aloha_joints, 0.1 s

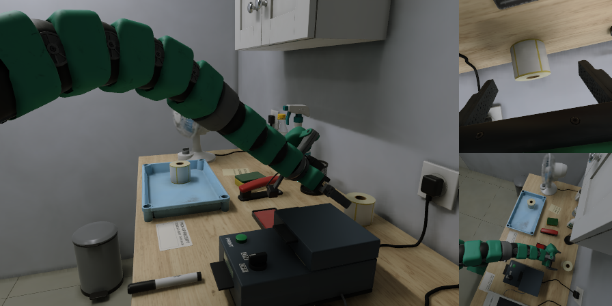R joints -3 22 -17 14 122 -6 -90, 839 275 84, 79 3 -61, -4 100 1, 110. Torso joints 406. Camera 402 -339 400, 26 93 -28, 96 -27 -1
[-0.056, 0.380, -0.303, 0.250, 2.125, -0.109, -1.577, 1.00, 0.406]

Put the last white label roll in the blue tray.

[-0.039, 0.382, -0.308, 0.247, 2.110, -0.108, -1.569, 1.00, 0.406]
